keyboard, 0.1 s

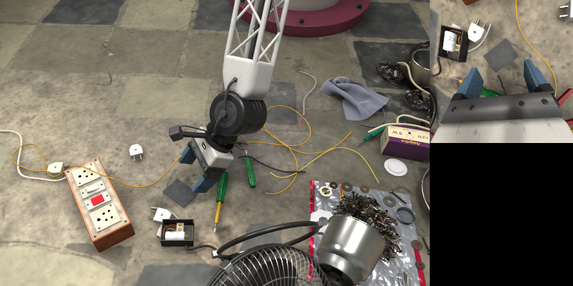R -53 686 494, -53 82 -22, -39 0 92, 79. Camera 746, 0 76 65, 100 1 0

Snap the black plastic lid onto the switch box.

> a1 f1 q1
